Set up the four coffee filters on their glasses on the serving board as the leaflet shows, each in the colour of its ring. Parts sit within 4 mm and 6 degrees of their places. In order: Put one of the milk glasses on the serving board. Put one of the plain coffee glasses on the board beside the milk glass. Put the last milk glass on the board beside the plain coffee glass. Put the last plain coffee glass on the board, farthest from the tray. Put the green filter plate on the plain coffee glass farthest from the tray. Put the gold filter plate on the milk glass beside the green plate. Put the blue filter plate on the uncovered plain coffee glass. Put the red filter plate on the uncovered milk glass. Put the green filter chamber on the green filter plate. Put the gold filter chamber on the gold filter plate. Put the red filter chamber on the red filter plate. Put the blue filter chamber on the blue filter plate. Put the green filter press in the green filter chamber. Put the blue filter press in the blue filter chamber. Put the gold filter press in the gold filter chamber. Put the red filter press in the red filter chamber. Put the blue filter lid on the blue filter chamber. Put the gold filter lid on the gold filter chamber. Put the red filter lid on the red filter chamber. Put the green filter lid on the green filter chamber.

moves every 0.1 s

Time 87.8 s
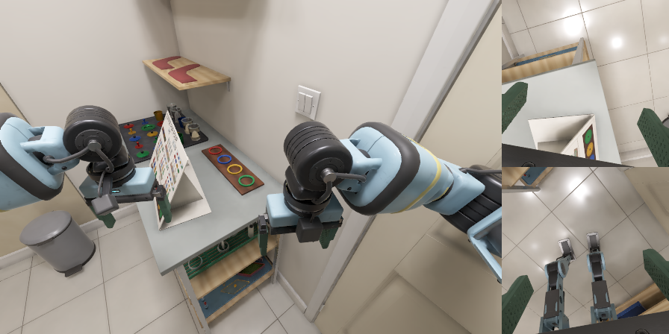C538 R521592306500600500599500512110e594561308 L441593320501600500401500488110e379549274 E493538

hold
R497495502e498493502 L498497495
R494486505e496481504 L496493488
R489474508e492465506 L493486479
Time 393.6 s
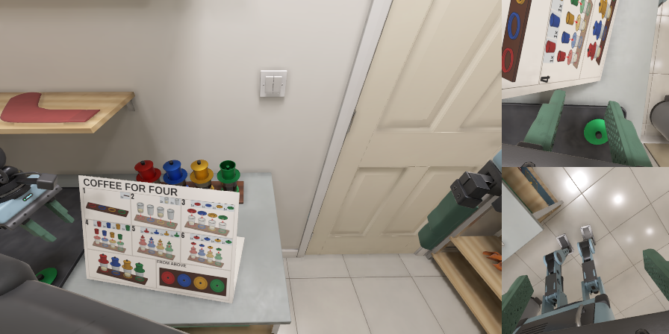C540 R564553277500600501592500461110e630521244 L386610319517599498485500401040e355539248 E515540

L466538490500494499500e499498490
L466537489500495499500e499500492
L465537488500494500500e500500496
L466537488500494501500
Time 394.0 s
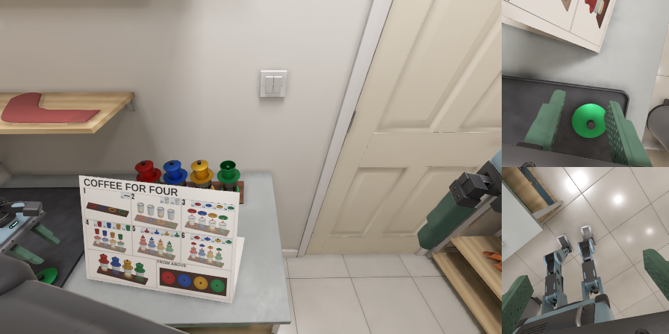C540 R564553277500600501592500461110e631521244 L372625315518598499493500400040e355539245 E515540

L467536488500494501500
L468533490500495500500
L475527492500496500500
L483519495501497501500
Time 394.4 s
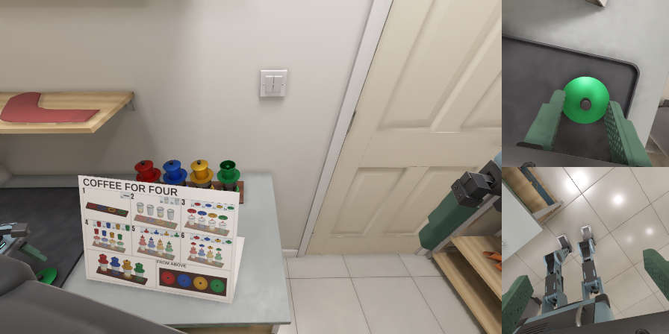C540 R564553277500600501592500461110e631521244 L358640309518598500501500400040e355540247 E515540

L491509497
L497502499
hold
hold
L500508500
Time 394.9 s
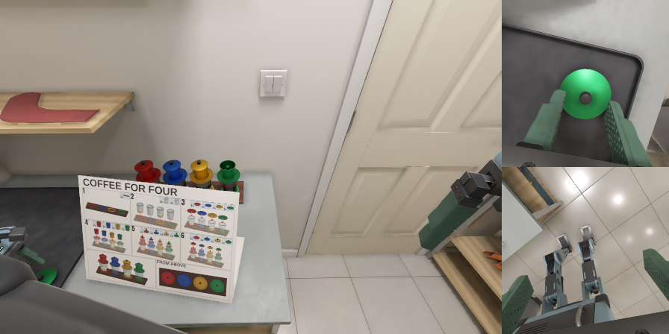C540 R564553277500600501592500461110e630521244 L356641309517599501502501400040e355540247 E515540

L500515499499500500500
L500517499
L499514500
L500508499
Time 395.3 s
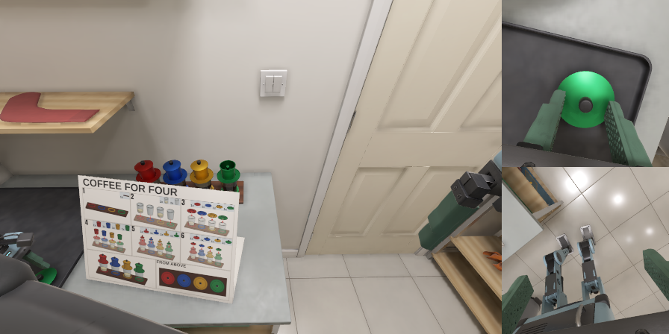C540 R564553277500600501592500461110e630521244 L356647308517599500502500400040e356543251 E515540

hold
hold
L499500500500500500460
hold
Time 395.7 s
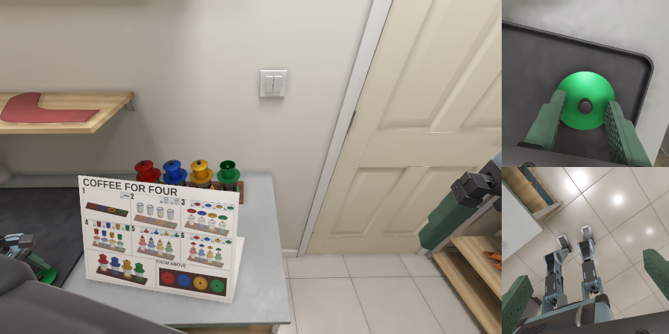C540 R564553277500600501592500461110e630521244 L356649308517599500502500400032e356543251 E515540

L500500500
hold
hold
hold
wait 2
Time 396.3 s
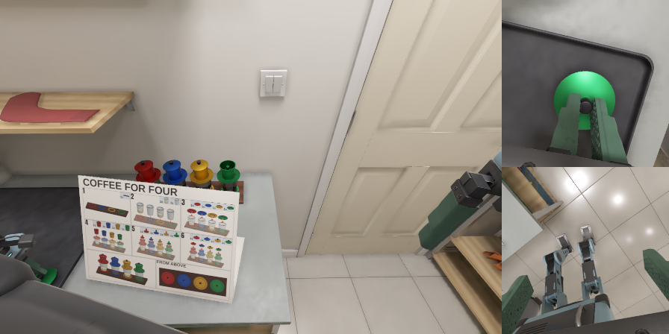C540 R564553277500600501592500461110e630521244 L356649308517599500502500400012e356543251 E515540

L500490500
L502479501
L509468503500501500500
L516460506500502500500e499492483
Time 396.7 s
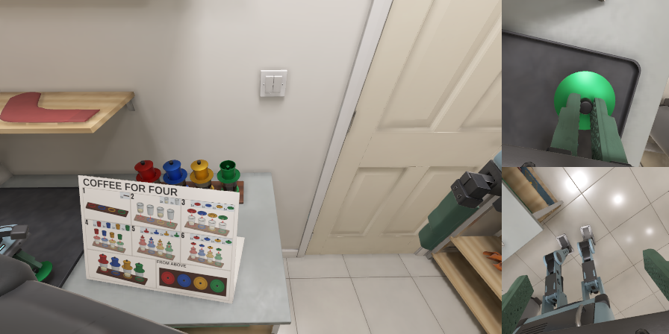C540 R564553277500600501592500461110e630521244 L359638309517599500501500400012e355540247 E515540

L523457510500502500500
L529458512500502500500
L532461513500502500500
L534461514500502499500
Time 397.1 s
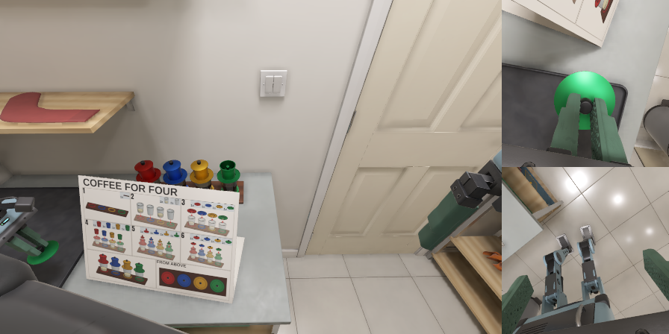C540 R564553277500600501592500461110e630521244 L372619315517599500498500400012e355537243 E515540

L534461513
L534461512499502500500
L534462513e500508513
L534463514500501499500
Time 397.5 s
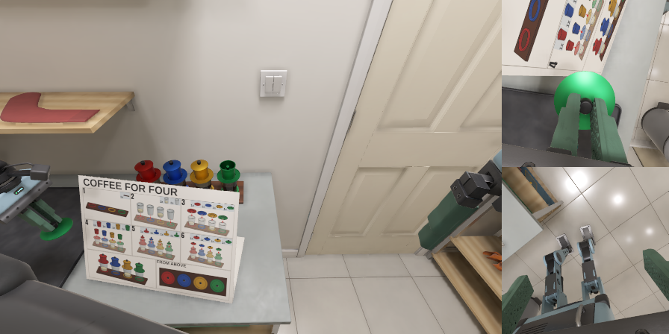C540 R564553277500600501592500461110e630521244 L387602321517599499496500400012e355538247 E515540

L535463515500501499500
L536464515500502500500
L537465516
L537466518
